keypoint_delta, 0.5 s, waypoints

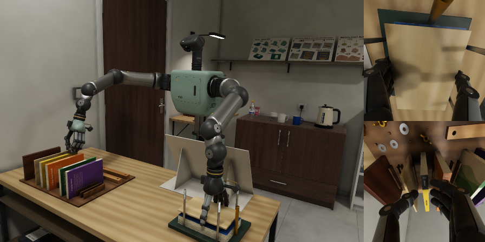R -556 427 1267, -19 93 -32, 86 0 -50, 23, tips 0 -22 145, 23 20 147, 0 19 147, -23 20 147. L 133 523 861, 1 100 -1, -56 -1 -83, 125, tips 0 73 146, 23 -69 146, 0 -70 147, -23 -69 146. Base. Camera 592, 1 21 98, 100 -4 0

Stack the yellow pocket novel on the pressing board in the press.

R491527486504499498496499502t500500500i500500500m500499500r500499500 L504510494508501512491501487t500470506i500522504m500510503r500522504 B500500500
